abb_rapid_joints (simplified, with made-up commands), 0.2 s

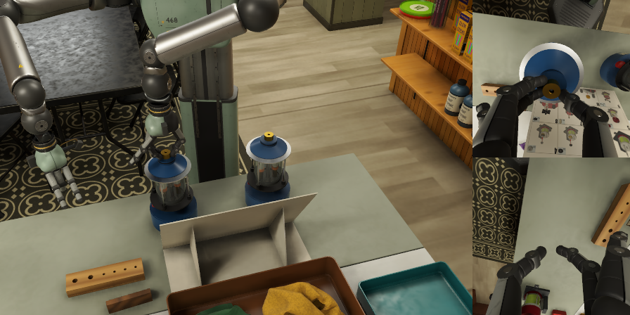R joints 96 51 -120 93 -65 3 90, 532 -353 203, 0 0 -100, 75 66 0, 15, tips 0 -17 145, 23 96 135, 0 16 147, -23 103 129. L joints 104 2 -113 99 -66 9 118, 455 -43 276, 1 0 -100, -38 93 0, 21, tips 0 20 144, 23 -15 146, 0 -18 146, -23 -102 130. Torso joints 903. Base. Camera 1528 268 1146, -77 -8 -63, -8 100 -2
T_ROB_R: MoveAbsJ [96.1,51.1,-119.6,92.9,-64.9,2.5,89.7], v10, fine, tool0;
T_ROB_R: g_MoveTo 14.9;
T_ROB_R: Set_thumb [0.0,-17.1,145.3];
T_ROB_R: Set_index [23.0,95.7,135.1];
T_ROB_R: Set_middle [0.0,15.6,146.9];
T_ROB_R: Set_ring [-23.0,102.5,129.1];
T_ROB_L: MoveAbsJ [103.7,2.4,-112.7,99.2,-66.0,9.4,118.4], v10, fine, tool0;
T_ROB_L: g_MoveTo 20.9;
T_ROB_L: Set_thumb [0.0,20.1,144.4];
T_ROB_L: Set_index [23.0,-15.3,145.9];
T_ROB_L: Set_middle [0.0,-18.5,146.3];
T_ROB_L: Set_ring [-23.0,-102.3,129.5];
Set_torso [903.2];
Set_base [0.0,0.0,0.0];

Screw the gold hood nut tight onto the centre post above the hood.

T_ROB_R: MoveAbsJ [96.2,51.2,-119.5,93.0,-64.9,2.4,89.7], v10, fine, tool0;
T_ROB_R: Set_thumb [0.0,-17.0,145.3];
T_ROB_R: Set_index [23.0,99.6,131.5];
T_ROB_R: Set_middle [0.0,16.3,146.7];
T_ROB_R: Set_ring [-23.0,102.1,129.3];
T_ROB_L: MoveAbsJ [106.1,1.0,-115.4,99.3,-62.5,11.4,90.4], v60, fine, tool0;
T_ROB_L: g_MoveTo 3.7;
T_ROB_L: Set_thumb [0.0,8.1,140.4];
T_ROB_L: Set_index [23.0,-7.3,142.9];
T_ROB_L: Set_middle [0.0,-9.5,143.3];
T_ROB_L: Set_ring [-23.0,-94.3,136.5];
Set_base [-0.1,-0.2,0.0];
